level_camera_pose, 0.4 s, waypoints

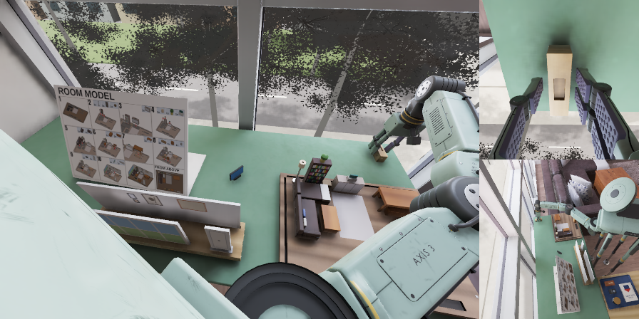R 532 479 491, 2 99 14, -99 0 15, 41. Base. Head 34 48. Camera 515, 0 74 67, 100 0 0
R633620373502599514401500515041 B500500500 E500500

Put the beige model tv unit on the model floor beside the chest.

R633621373502599514401500515014 E499500
